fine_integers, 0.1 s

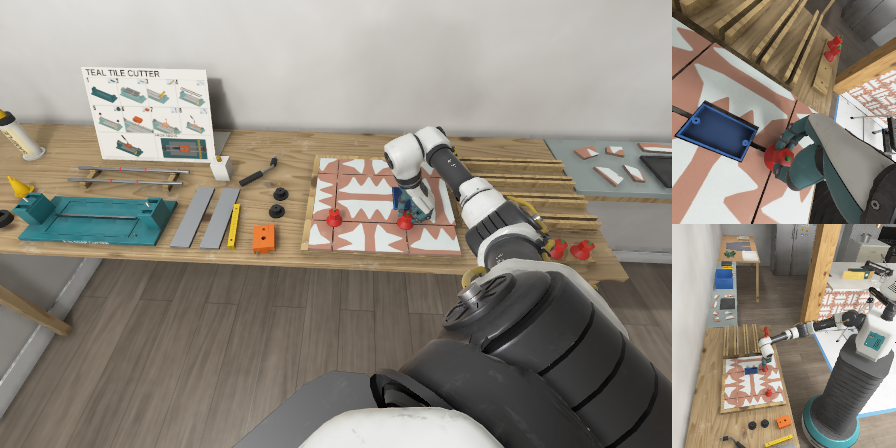R 367 -584 51, 21 17 -96, -74 -62 -27, 21, tips 13 29 124, 24 62 124, 6 67 124, -10 43 55, -22 42 51. Base. Head -40 50. Camera 54 -58 706, 49 -41 -77, -64 -77 0
36706,-58414,5068,-26228,12235,-1731,2052,1315,2901,12379,2364,6201,12398,578,6704,12428,-1006,4331,5546,-2182,4175,5082,0,0,0,-6985,8714

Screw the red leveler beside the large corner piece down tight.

36450,-58207,5143,-28253,5296,-713,507,895,5364,11436,2245,5588,12211,571,5592,12079,-1039,4276,5553,-2120,4113,5109,-5,9,-3,-6980,8709
